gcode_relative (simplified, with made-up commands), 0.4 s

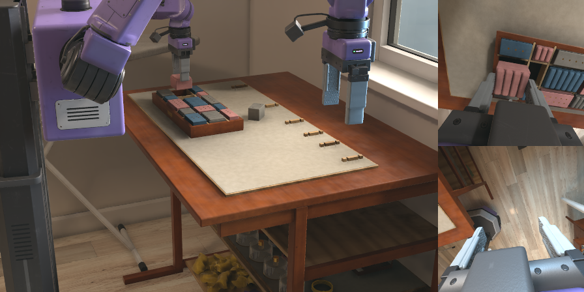R 476 -489 318, 0 0 -100, 0 -100 0, 94. L 360 530 102, 0 0 -100, 19 -98 0, 55. Base. Camera 46 -1490 679, 20 91 -37, 98 -21 -1

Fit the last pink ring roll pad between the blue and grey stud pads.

T2 G91 G1 X1.0 Y0.3 Z-20.9 A0.0 B0.0 C0.0 S45.9
